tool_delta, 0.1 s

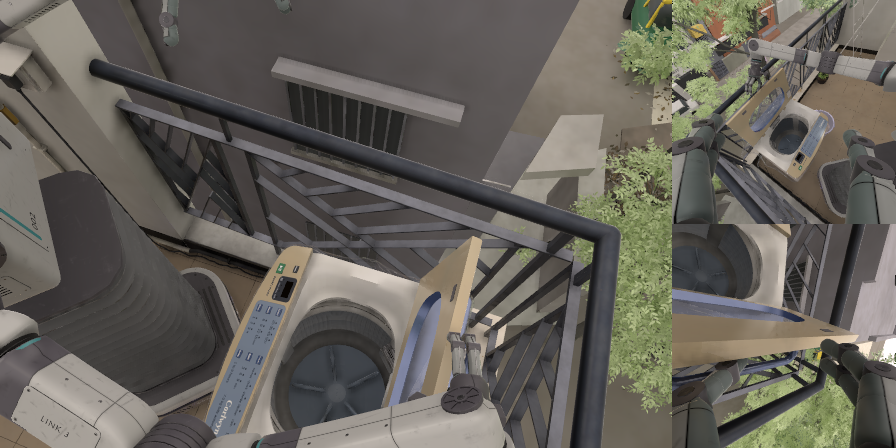R 190 776 117, 10 78 61, 8 -62 78, 80, tips 0 -49 145, 12 47 146, -12 48 147. L -140 412 489, 27 61 -75, -96 16 -22, 126, tips 0 75 145, 12 -74 147, -12 -74 147. Camera 2001, 0 90 43, 100 0 0

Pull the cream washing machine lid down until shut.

R499502513500500500501t500499500i500500500m500501500 L500500500
